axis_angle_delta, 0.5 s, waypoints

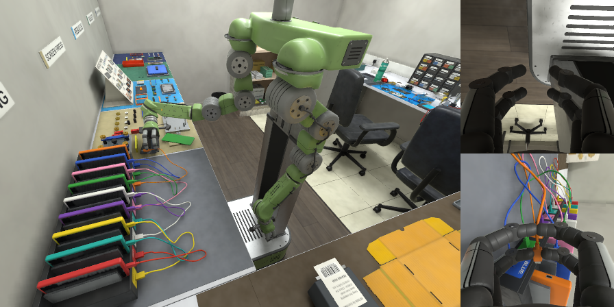R 512 -115 911, 11 92 -37, 4 37 93, 0, tips 19 -6 130, 18 5 130, -18 12 130, -18 -12 130. L 18 197 463, -27 0 -96, 0 -100 0, 30, tips 18 23 147, 18 -23 147, -18 -23 147, -18 23 147. Base. Camera 457 675 1495, -29 -72 -63, -94 35 4

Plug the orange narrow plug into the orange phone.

right position: 2.9 1.2 1.6; rotation: 1.00 -0.09 0.02 20.7; thumb: 0.0 1.7 -1.4; index: 0.0 -2.6 -2.2; middle: 0.0 -2.6 -2.0; ring: 0.0 2.6 -1.9
left position: 0.0 0.0 0.0; rotation: -0.01 -0.99 0.12 0.1; gripper: 3.0; thumb: 0.0 0.0 -0.1; index: 0.0 0.0 0.0; middle: 0.0 0.0 0.0; ring: 0.0 0.0 0.1
